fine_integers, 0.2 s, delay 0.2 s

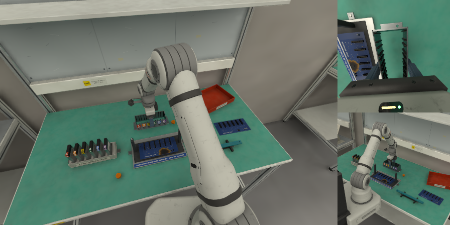R 592 219 93, -1 -1 -100, 98 19 -1, 67. Base. Camera 4 146 775, 68 -4 -73, -5 -100 0
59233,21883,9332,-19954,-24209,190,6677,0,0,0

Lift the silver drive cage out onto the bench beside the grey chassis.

59626,21913,3810,-19978,-24233,102,5694,5,0,0
